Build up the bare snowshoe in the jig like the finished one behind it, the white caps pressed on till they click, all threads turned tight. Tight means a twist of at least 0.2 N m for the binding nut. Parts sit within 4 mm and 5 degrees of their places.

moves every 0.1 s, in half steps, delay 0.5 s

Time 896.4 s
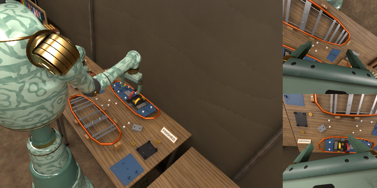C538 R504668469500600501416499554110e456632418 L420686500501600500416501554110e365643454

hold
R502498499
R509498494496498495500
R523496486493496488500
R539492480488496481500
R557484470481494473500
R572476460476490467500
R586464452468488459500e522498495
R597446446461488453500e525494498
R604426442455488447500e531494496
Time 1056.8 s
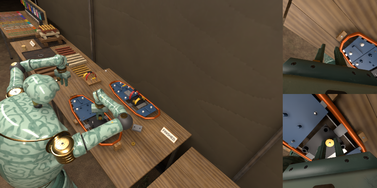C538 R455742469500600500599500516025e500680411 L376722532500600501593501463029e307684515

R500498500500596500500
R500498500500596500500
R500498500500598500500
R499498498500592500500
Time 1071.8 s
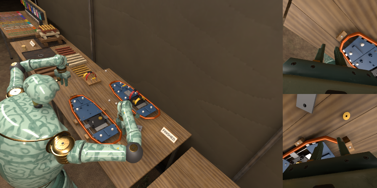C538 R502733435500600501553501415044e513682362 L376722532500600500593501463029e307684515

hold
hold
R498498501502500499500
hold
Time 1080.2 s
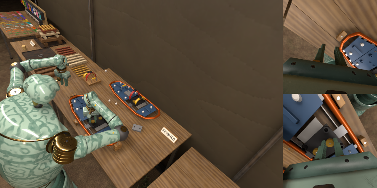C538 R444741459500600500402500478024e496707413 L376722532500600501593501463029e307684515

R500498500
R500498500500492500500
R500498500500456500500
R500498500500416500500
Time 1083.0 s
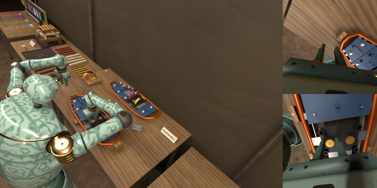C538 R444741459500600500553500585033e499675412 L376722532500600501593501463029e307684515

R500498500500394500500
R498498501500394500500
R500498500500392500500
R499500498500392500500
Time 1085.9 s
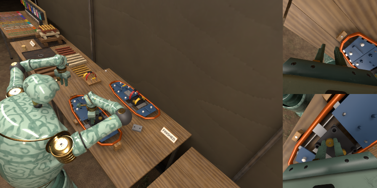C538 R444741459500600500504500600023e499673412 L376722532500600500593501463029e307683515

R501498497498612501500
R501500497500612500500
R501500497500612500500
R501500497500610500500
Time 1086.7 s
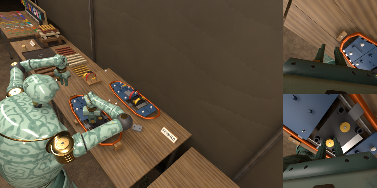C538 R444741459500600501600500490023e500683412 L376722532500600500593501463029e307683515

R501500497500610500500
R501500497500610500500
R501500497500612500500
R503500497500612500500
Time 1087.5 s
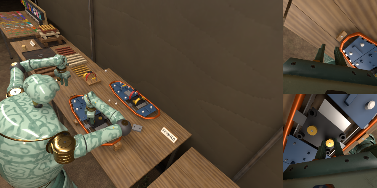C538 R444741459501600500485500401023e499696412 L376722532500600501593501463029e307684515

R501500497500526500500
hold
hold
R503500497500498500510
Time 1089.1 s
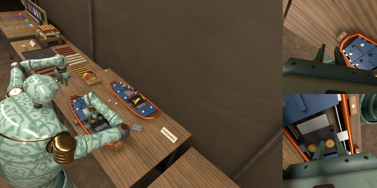C538 R445741459500600500432500426033e499699412 L376722532500600501593501463029e307684515

R500498500500390500500
R499498498502390499500
R497498499500390500500
R499498498500388500500
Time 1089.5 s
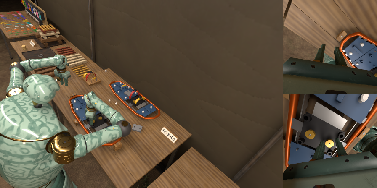C538 R445741459501600500508500400033e500693412 L376722532500600500593501463029e307683515

R500498500500390500500
R500498500500390500500
R500498500500390500500
R500498500501388502500e499482498
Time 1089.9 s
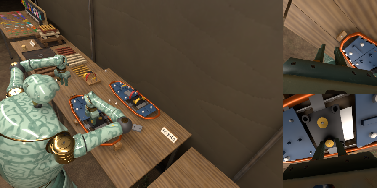C538 R445741459500600500578500437033e500686412 L376722532500600500593501463029e307683515

R497500499501388502500
R499500498500390500500
R499498498502390499500
R500498500502388499500
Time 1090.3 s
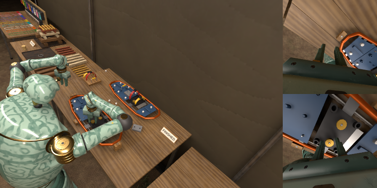C538 R445741459500600500599500513033e499679412 L376722532500600501593501463029e307683515

R500498500500388500500
R500498500500390500500
R499498498500390500500
R499498498500388500500
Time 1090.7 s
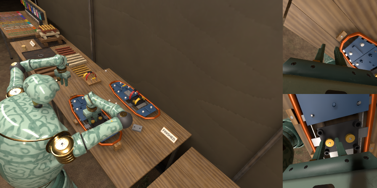C538 R445741459500600500559500581033e499675412 L376722532500600501593501463029e307684515

R500500500500390500500
R500500500500390500500
R499498498500388500500
R499498498500388500500
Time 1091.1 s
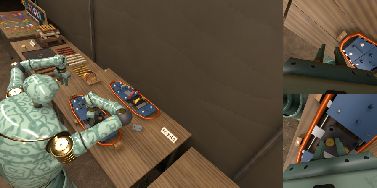C538 R445741459500600500482500598033e498670412 L376722532500600501593501463029e307684515

R497498499502390499500
R498500501502396499500
R500500500499434498500
R502498499499476498500
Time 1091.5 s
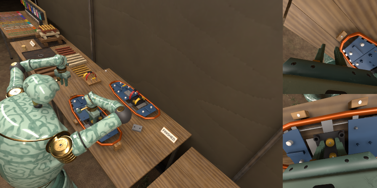C538 R445741459500600500416500554033e497667412 L376722532500600500593501463029e307684515

R499498498
hold
R499500498500500500467
hold
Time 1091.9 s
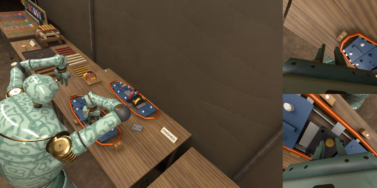C538 R444741459500600500402500481033e495664412 L376722532500600501593501463029e307684515

R499500498
hold
R499500498500508500500
R499500498500546500500
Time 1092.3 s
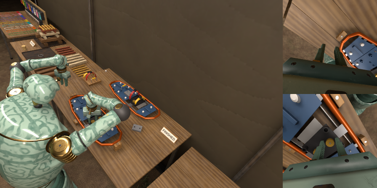C538 R445741459500600500403500477031e495664412 L376722532500600501593501463029e307684515

R499500498501586502500
R499500498501608502500
R499500498500610500500
R499500498498610501500
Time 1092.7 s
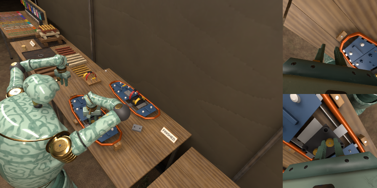C538 R444741459500600500402500479024e495664412 L376722532500600501593501463029e307684515

R499500498499610503500
R499500498500610500500
R501500497500612500500e508526499
R501500497500612500500
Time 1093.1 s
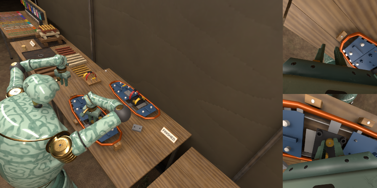C538 R444741459500600500412500547024e496666412 L376722532500600500593501463029e307684515

R501500497500612500500
R501500497500610500500
R501500497500610500500
R499500498500612500500
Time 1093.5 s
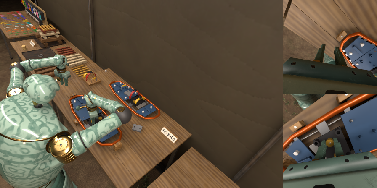C538 R444741459500600500473500596024e498670412 L376722532500600500593501463029e307684515

R499500498500612500500
R499500498500612500500
R499500498500610500500
R499500498500610500500
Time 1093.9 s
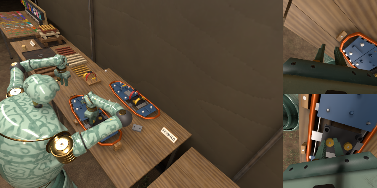C538 R444741459500600500552500586024e499675412 L376722532500600501593501463029e307684515

R499500498501610502500
R501502497501610502500
R501502497500612500500
R501502497498610501500
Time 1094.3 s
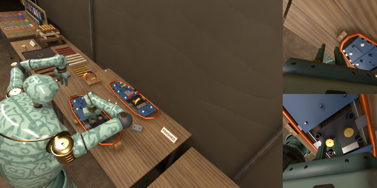C538 R444741459500600500598500521024e500680412 L376722532500600500593501463029e307684515

R501502497498610501500e500538500
R501502497500612500500
R501502497500612500500
R501502497500612500500
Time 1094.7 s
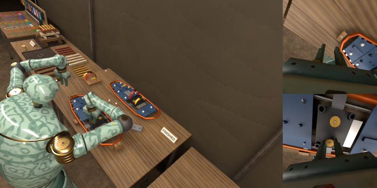C538 R444741459500600501583500444024e500685412 L376722532500600500593501463029e307684515

R501502497500612500500
R500502496500612500500
R500502496500610500500
R500502496498610501500
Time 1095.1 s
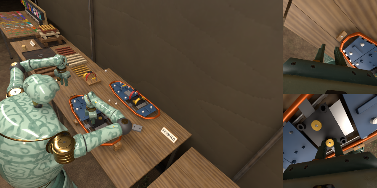C538 R444741459500600500516500401024e500693412 L376722532500600500593501463029e307684515

R500502496498604501500
R500502496498566501500
hold
R500502496500504500500
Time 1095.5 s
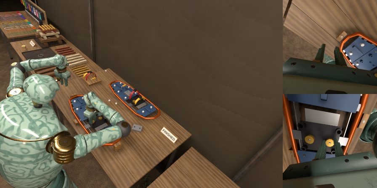C538 R444741459501600500440501420023e499699412 L376722532500600500593501463029e307684515

hold
hold
R500502496498498501510
hold
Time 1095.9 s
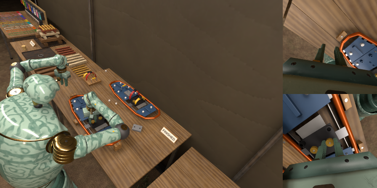C538 R444741459501600500409500459023e497703413 L376722532500600500593501463029e307684515

hold
hold
R499498498500492500500
R500498500500454500500
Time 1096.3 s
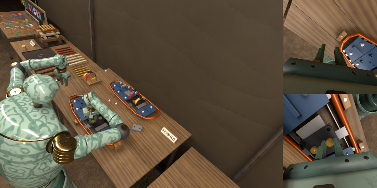C538 R444741459500600500409500459025e497704413 L376722532500600500593501463029e307684515

R500498500500414500500
R500498500500394500500e506474498
R499498498500390500500
R499500498500388500500
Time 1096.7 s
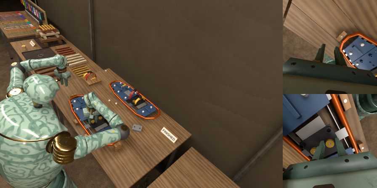C538 R444742459500600499410500457033e498704412 L376722532500600501593501463029e307684515

R500500500501390502500
R500498500501390502500
R500498500502390499500
R499498498502388499500
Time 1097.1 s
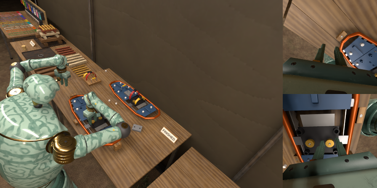C538 R444741459501600499459500409033e499698412 L376722532500600501593501463029e307683515

R499498498500388500500
R500498500500390500500
R498498501500392500500
R497498499500390500500
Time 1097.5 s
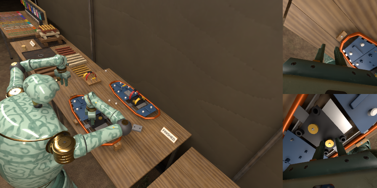C538 R445742459500600500538500407033e500691412 L376722532500600500593501463029e307683515

R499498498500390500500
R500498500500390500500
R500498500500390500500
R500500500500388500500
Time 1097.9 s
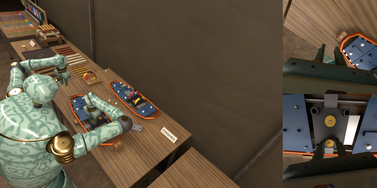C538 R444742459500600500593500464033e500684412 L376722532500600501593501463029e307683515

R499500498500388500500
R499498498500390500500
R499498498500388500500
R500498500501390502500e499490498
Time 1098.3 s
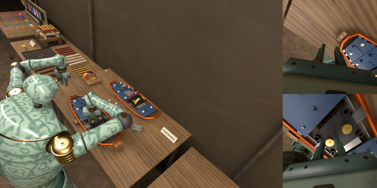C538 R444742459500600500591500542033e499678412 L376722532500600501593501463029e307683515

R500498500500390500500
R500500500500390500500
R497498499500388500500
R499498498500390500500
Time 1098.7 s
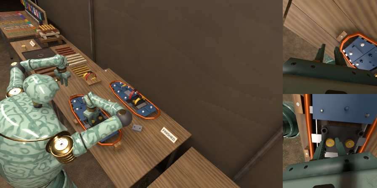C538 R444742459500600500531500595033e498673412 L376722532500600501593501463029e307683515

R499498498500390500500
R500500500500390500500
R500500500500388500500
R500498500502388499500
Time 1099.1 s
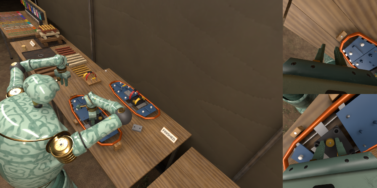C538 R444742459500600500452500588033e497670412 L376722532500600501593501463029e307684515

R499498498502398499500
R499500498500436500500
R499500498500474500500
R500498500
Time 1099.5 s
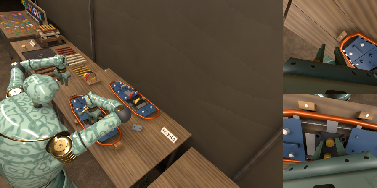C538 R444742459500600499403500526033e496666412 L376722532500600501593501463029e307684515

hold
R500498500500502500467
hold
R500498500500508500500
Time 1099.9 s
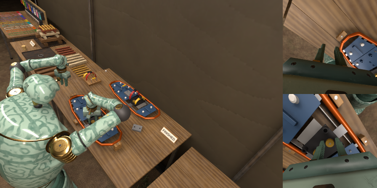C538 R444742459500600500403500477033e496664412 L376722532500600501593501463029e307684515

R500498500500546500500
R500498500500586500500
R500498500500606500500
R500498500498610501500
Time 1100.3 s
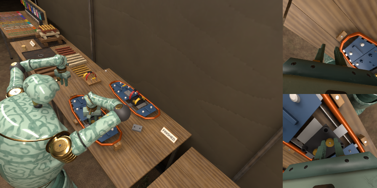C538 R444741459500600500403500477025e496664412 L376722532500600501593501463029e307684515

R500498500500612500500
R500498500500612500500
R500498500500610500500
R500498500500612500500
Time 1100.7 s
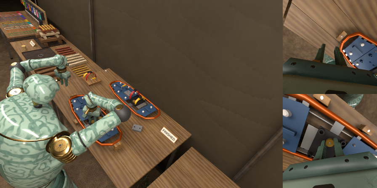C538 R444741459500600500404500528025e496666412 L376722532500600501593501463029e307684515

R500500500500610500500
R499500498500612500500
R499500498500610500500
R499500498500612500500
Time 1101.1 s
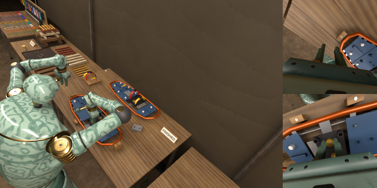C538 R444741459500600500455500589025e497669412 L376722532500600501593501463029e307684515

R499500498500612500500
R501500497500610500500
R501500497500612500500
R501500497500612500500e507532497
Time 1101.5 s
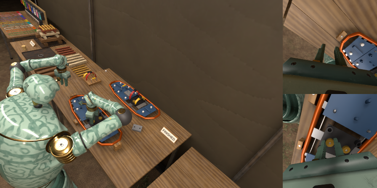C538 R444742459500600500533500594025e498673412 L376722532500600500593501463029e307684515

R499500498500610500500
R499500498500610500500
R498500496500610500500
R498500496500610500500
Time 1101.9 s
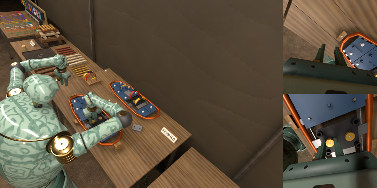C538 R444742459500600500592500540025e499678412 L376722532500600500593501463029e307684515

R498500496501612502500
R498500496501612502500
R498500496498610501500
R498500496498610501500
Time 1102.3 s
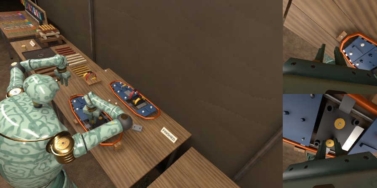C538 R445741459501600500592500461025e500684412 L376722532500600500593501463029e307684515

R498500496500612500500
R498500496500610500500
R499500498500610500500
R499500498500612500500
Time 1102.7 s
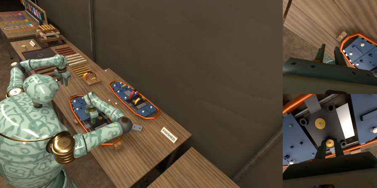C538 R445741459501600500535500406025e500690412 L376722532500600500593501463029e307684515

R499500498501612502500e491544499
R499500498501602502500
R499500498500566500500
R499500498500524500500
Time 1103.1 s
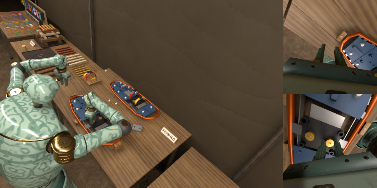C538 R445741459501600500456500410024e499696412 L376722532500600500593501463029e307684515

hold
hold
R499500498500500500510
hold
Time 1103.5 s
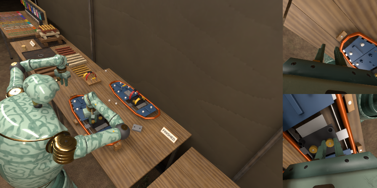C538 R445741459500600500409500458024e498703412 L376722532500600501593501463029e307683515

hold
R500500500
R500500500500492500500
R500500500500456500500
R499498498500418500500
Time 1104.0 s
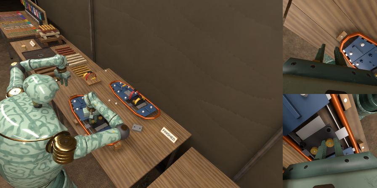C538 R445741459500600500408500460033e498703412 L376722532500600500593501463029e307684515

R500498500500400500500
R500498500500396500500
R500498500500396500500
R499498498500396500500
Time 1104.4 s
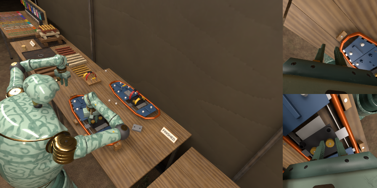C538 R445742459500600500411500455034e498702412 L376722532500600501593501463029e307684515

R497498499500396500500
R497498499500394500500
R500498500500394500500
R500498500500396500500
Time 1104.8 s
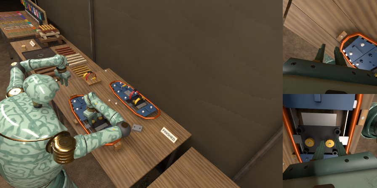C538 R445742459501600500463500407034e499695412 L376722532500600501593501463029e307683515

R500498500501396502500
R499498498501396502500
R499498498500396500500
R499500498500396500500
